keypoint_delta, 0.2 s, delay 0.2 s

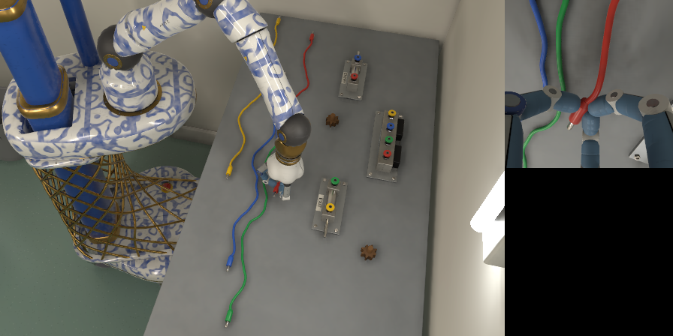R 71 1141 745, -8 100 5, 92 9 -37, 5, tips 0 -18 133, 7 4 132, -3 4 132. Base. Camera 1174, 0 82 58, 100 0 0

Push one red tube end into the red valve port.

R512470506592492532579483526t500515490i482490483m517487482 B500500500
